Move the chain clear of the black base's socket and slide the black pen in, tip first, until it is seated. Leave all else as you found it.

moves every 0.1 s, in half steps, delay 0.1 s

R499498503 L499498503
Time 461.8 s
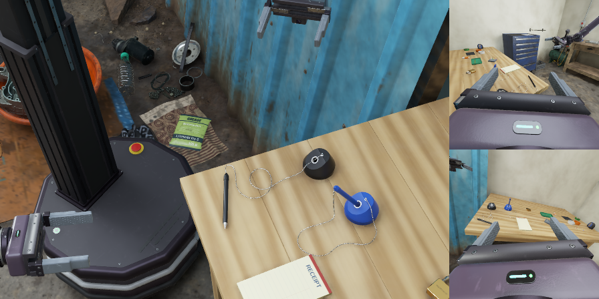C553 R429754400599507512513465407110e335684439 L519748512470507405405504530110e495683617

R499502503 L499502503
R499510503e502514499 L499512503e501514497
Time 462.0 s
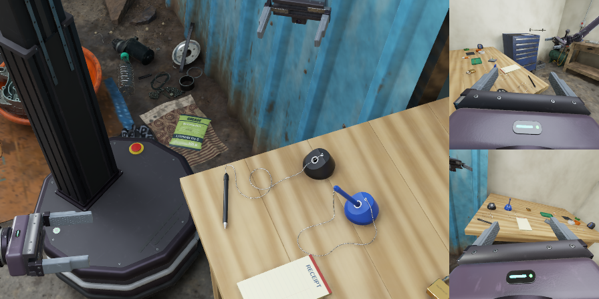C553 R429754400599507512513465407110e335684439 L520748512470507405405504530110e495683617

R499522503e502526499 L498524501e501528497
R498534501e502536499 L498534501e501538497
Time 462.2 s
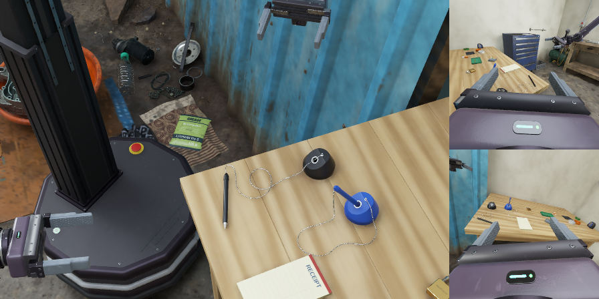C553 R429756401599507512513465407110e336685439 L519751512470507405405504531110e495684616

R500542500e504544500 L499542503e500544496
R501548502e507550502 L499550503e500548494
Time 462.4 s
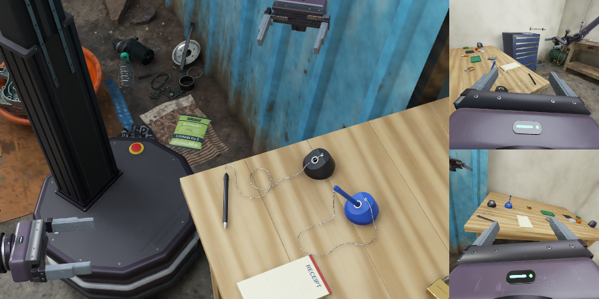C553 R429761400599507512514465407110e336689439 L519755512470507405405504531110e495688616

R499546503e507548502 L499548503e500546494
R497540503e502540499 L498538501e501540497
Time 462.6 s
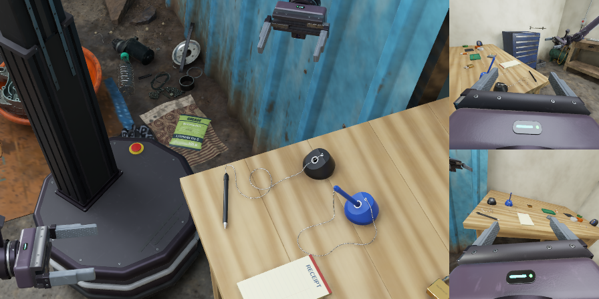C553 R429766400599507512513465407110e336695439 L519761512470507405405504530110e495693616

R499540503e502542499 L498538501e501542497
R498540501e502544499 L499540503e501544497
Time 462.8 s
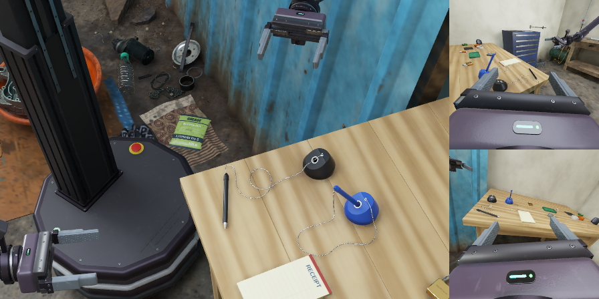C553 R429771400599507512514465407110e336699439 L519765512470507405405504530110e495698616

R498540501e502544499 L499542503e501544497
R499540503e502542499 L499540503e501542497
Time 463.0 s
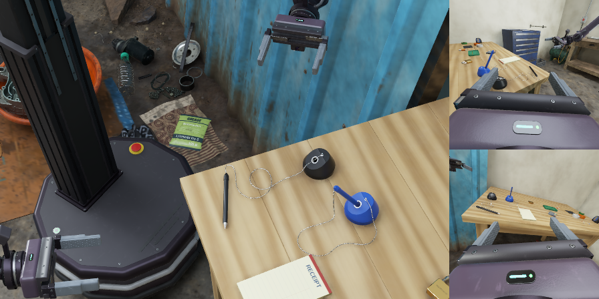C553 R429776400599507512513465407110e337704439 L519770512470507405405504530110e495703616

R499538503e502542499 L498538501e501542497
R499536503e502540499 L498538501e501542497
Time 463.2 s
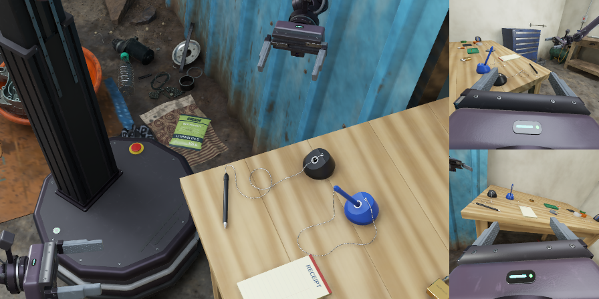C553 R429780400599507512514465407110e336709439 L519775512470507405405504531110e495707616

R499536503e502540499 L499538503e501540497
R499538503e502540499 L499536503e501540497
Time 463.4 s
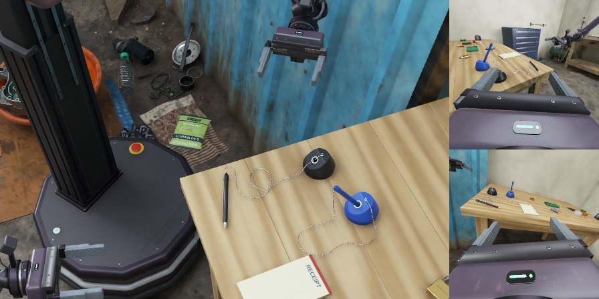C553 R429785400599507512514465407110e336713439 L519779512470507405405504530110e495712616

R498536501e502540499 L501536502e499540498
R498536501e502540499 L499538503e501542497
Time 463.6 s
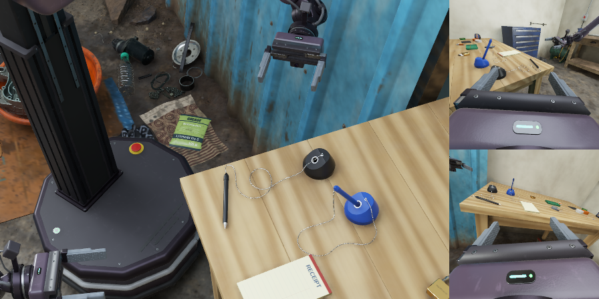C553 R429789401599507512514465407110e336718439 L519783512470507405405504531110e495716616

R499536503e499540498 L498536501e502540499
R499530503e495534498 L498528501e501536504
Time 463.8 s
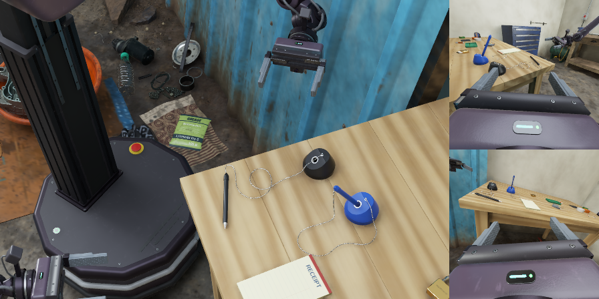C553 R429793400599507512514465407110e336722439 L519788512470507405405504531110e495720616

R498516501e497522497 L499516503e501526504
L500506504
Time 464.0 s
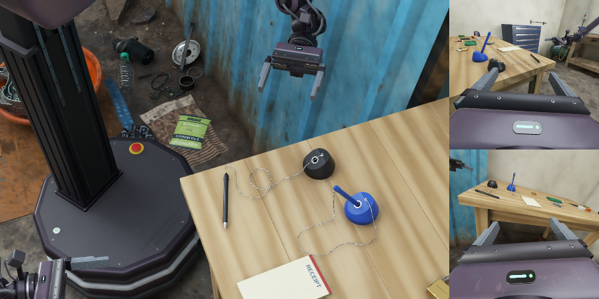C553 R429796400599507512513466407110e336726439 L519790512470507405405504530110e495724616

hold
R499500503 L498500501
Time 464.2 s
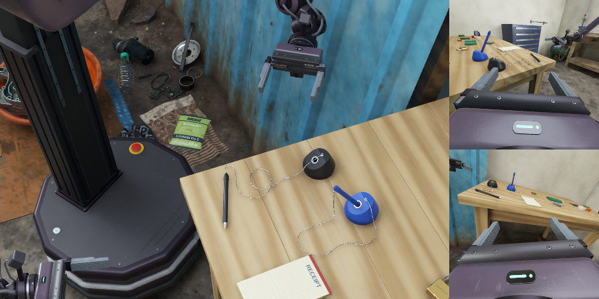C553 R429796400599507512513465407110e335726439 L520791512470507405405504530110e495725617

hold
hold
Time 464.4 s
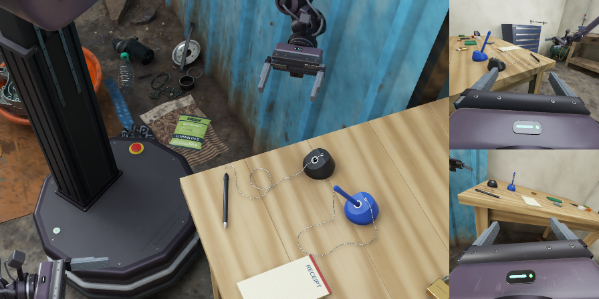C553 R429797400599507512513465407110e335726439 L519791512470507405405504530110e495725617

L499498498503496501460
L499498492505490502460
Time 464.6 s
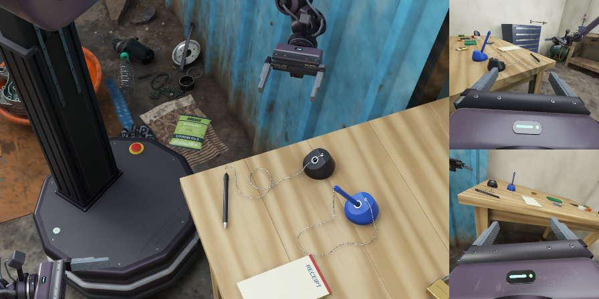C553 R429797400599507512514465407110e336727439 L519791512470507405405504530110e495725617

L499496481508480503460
L499494470512472504500
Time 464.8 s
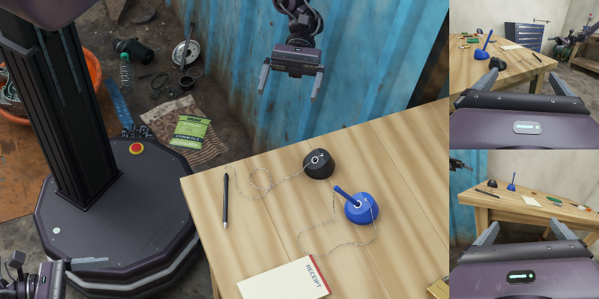C553 R429797400599507512514465407110e336727439 L519791510475509404403502525110e494725618

L498492462517462506500
L500490455520454507460
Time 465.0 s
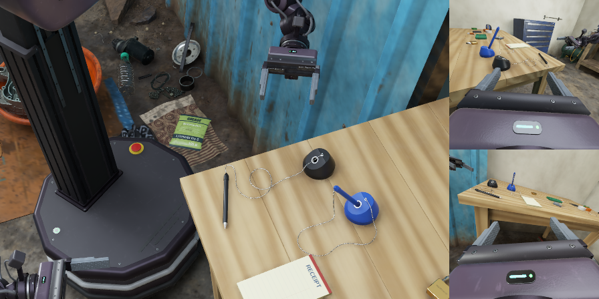C553 R429797400599507512513465407110e336727439 L520790506487514402401499514093e493725620

L499488453521450509460
L498488451523450508460
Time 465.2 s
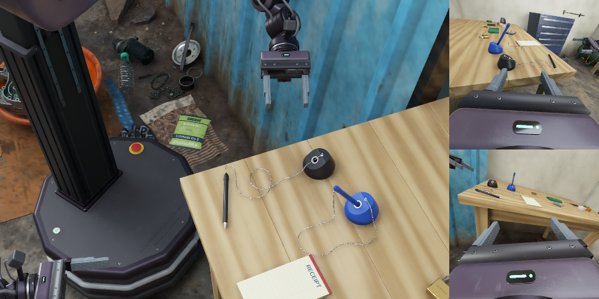C553 R429797400599507512513465407110e336727439 L520789501504522403400496495064e491724623

L499490453523448510473
L500488455523448508500
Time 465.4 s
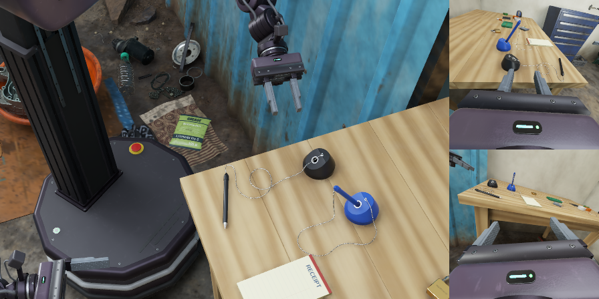C553 R429797400599507512513465407110e336727439 L519788495521531407403493476035e490725623

L499494458523448508500
L502498461523448510500
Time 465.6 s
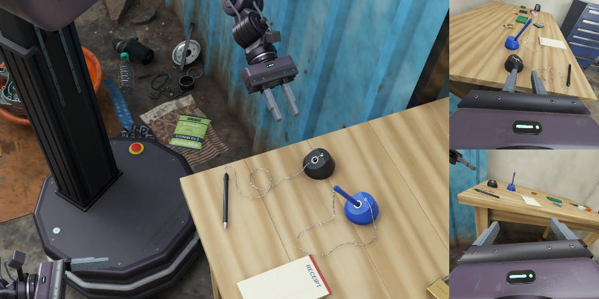C553 R429797400599507512513465407110e336727439 L519786490537539416410493457030e489729620

L503502463523448510500
L505506464524448508500
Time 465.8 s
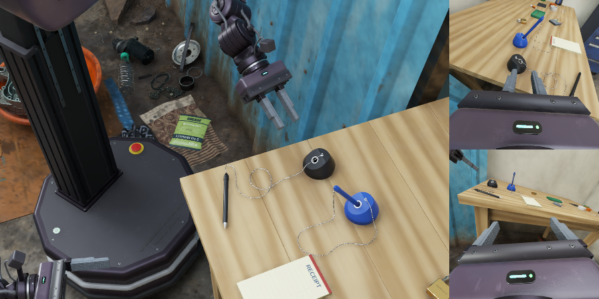C553 R429797400599507512513465407110e336727439 L520786486551548428421494439030e488736614

L506514466525448510500
L504518466523448510500
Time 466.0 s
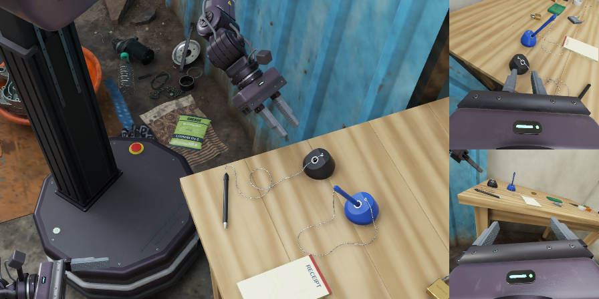C553 R429797400599507512513466407110e336727439 L520787481562555444434497425030e486743604

R501498502 L503518469523448510500
L503516469525448510500
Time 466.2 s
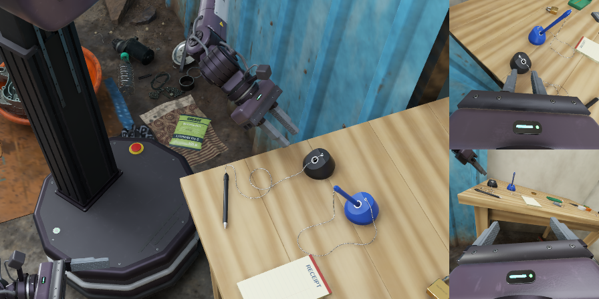C553 R429797400599507512513466407110e336727439 L521790477568562462450502413030e486747589

L503512469524450508500
L501510470522452507500
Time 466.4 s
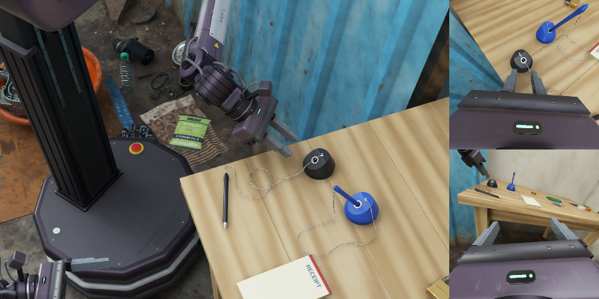C553 R429797400599507512513466407110e336727439 L521792474571568482467509406030e487746573

L500508477518458508500
L498504484516468507500
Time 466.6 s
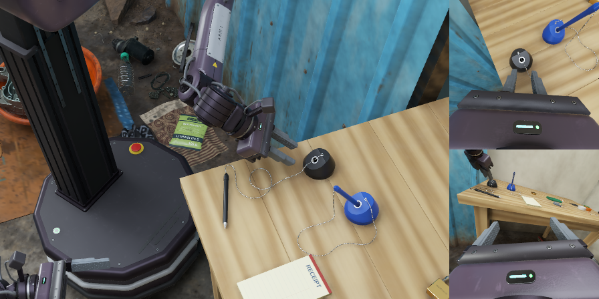C553 R429797400599507512513466407110e336726439 L521793470571570500484516403030e486743558

L498502490510478505500
L499502496505486502500
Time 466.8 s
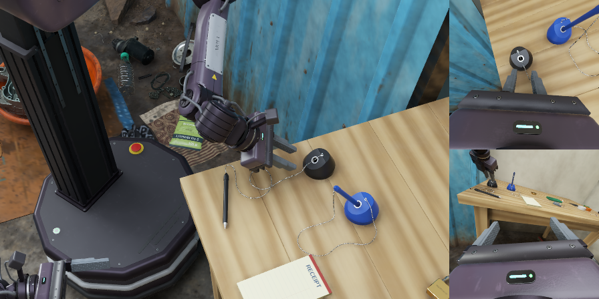C553 R429797400599507512513466407110e335726439 L521793468569572511495521402030e482741549

L500500500
hold
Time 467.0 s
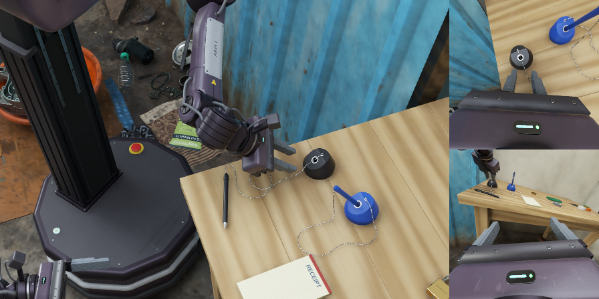C553 R429797400599507512513465407110e335726439 L521794467568572516499522403030e480740544

L501498502500500500500
R499498503
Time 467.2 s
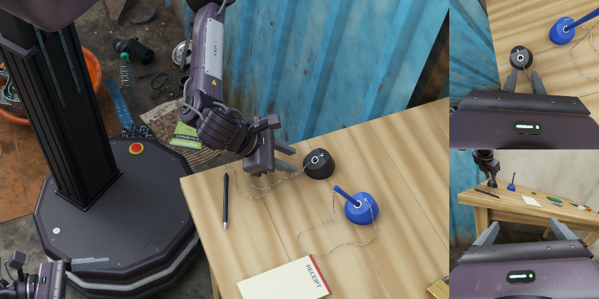C553 R429797400599507512513465407110e335726439 L521794467568572516499522403030e480740544

L499498503
hold
hold
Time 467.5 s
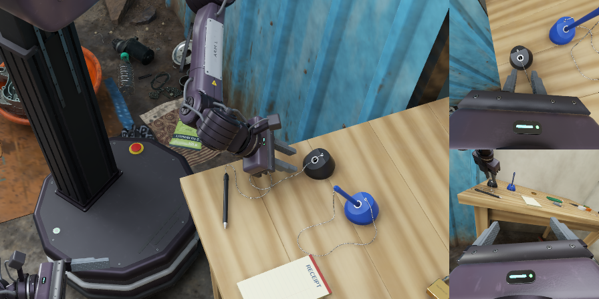C553 R429797400599507512513466407110e335726439 L521794467568572516499523403030e480740544

L500496504
L498496507
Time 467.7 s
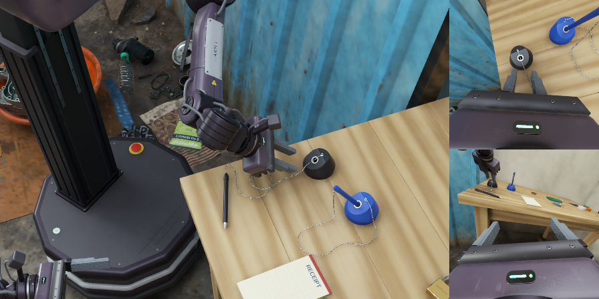C553 R429797400599507512513466407110e335726439 L521794467568572516499523403030e480740544

hold
hold
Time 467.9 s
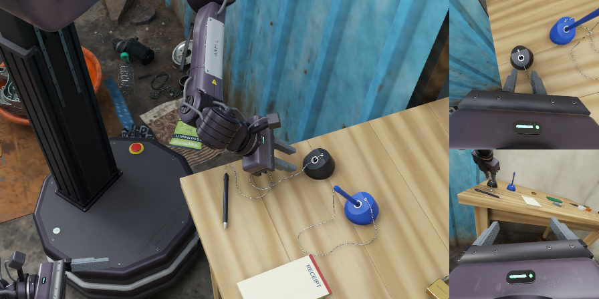C553 R429797400599507512513466407110e335726439 L521794468568572516499523403030e480740544

hold
L506504504
L513512506
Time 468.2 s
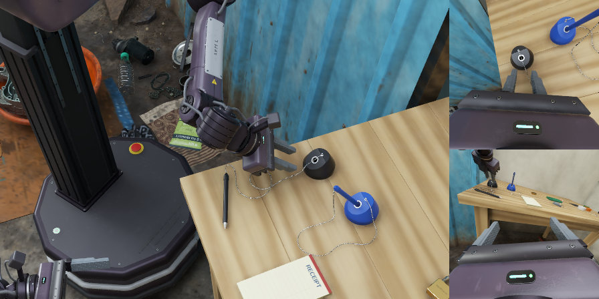C553 R429797400599507512513466407110e335726439 L521794468568572516499523403030e480740544

L520520507
L524526508
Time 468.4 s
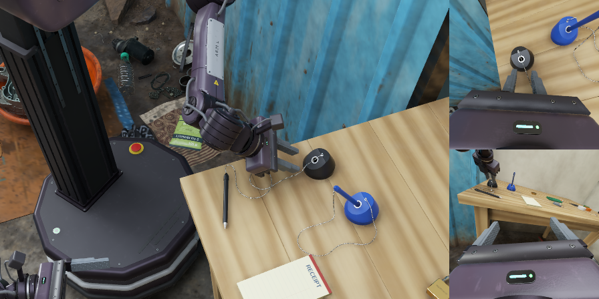C553 R429797400599507512513466407110e335726439 L523796468568572516499523403030e480741545

L525526510
L520520507500500500470
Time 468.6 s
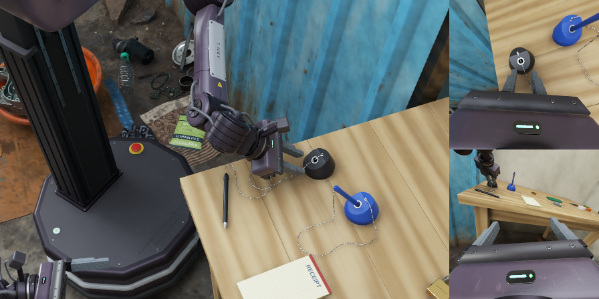C553 R429797400599507512513466407110e335726439 L526799469568572516499523403030e478741545

L513510506
L506504504
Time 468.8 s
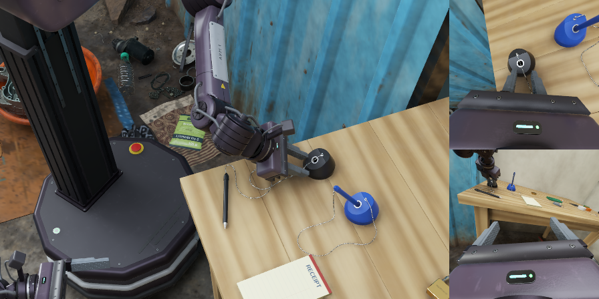C553 R429797400599507512513466407110e335726439 L528801469568572516499523403030e477742544

hold
hold
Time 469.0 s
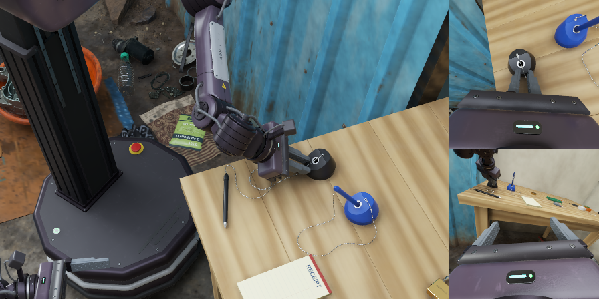C553 R429797400599507512513465407110e335726439 L528801469568572516499523403007e477742544

L501502504498502501500
hold
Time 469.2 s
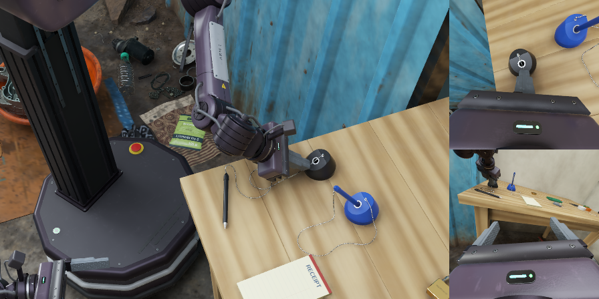C553 R429797400599507512513465407110e335726439 L528801469568572516499523403000e477742544

L500502504500500500500
hold
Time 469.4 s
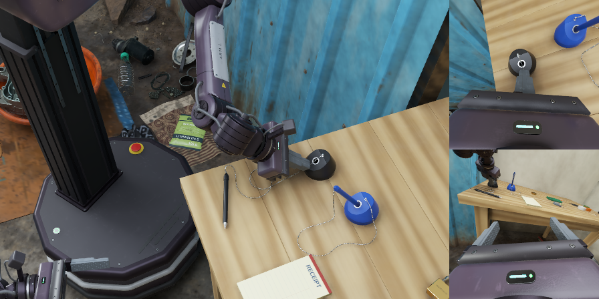C553 R429797400599507512513465407110e336726439 L528801469568572515498522403000e477742545

hold
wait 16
L500496506500502500500
